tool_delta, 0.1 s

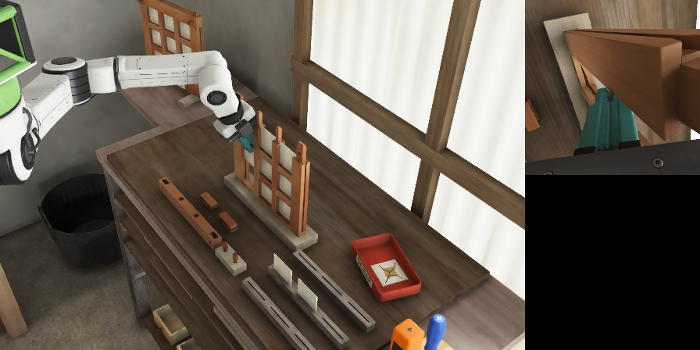R -37 946 1250, 33 92 23, 75 -40 53, 4. Base. Camera 1980, 0 64 77, 100 0 0

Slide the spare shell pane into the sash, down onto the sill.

R499482542497500500501 B500500500
